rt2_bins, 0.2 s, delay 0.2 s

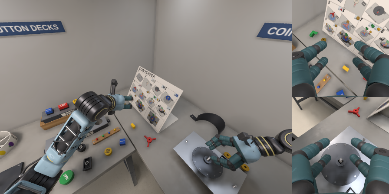R 286 -302 139, 20 76 -62, 97 -26 0, 38, tips 19 -27 131, 19 27 131, -19 27 131, -19 -27 131. L 537 59 240, 77 -27 -57, -34 -94 0, 49, tips 19 33 131, 19 -32 131, -19 -33 131, -19 34 131. Base. Camera 137 -11 575, 77 -8 -63, -11 -99 0

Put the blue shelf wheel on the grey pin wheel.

0 128 128 139 128 128 128 169 128 128 128 128 128 128 128 128 128 128 128 128 128 128 139 128 128 128 142 128 128 128 128 128 128 128 128 128 128 128 128 128 128 128
